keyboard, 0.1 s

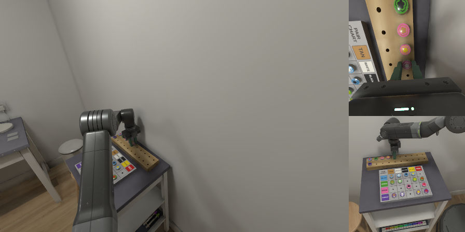R -282 642 760, 0 100 0, 66 0 75, 25. Camera 685, 0 49 87, 100 0 0

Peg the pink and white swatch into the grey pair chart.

> r9 w1 x25
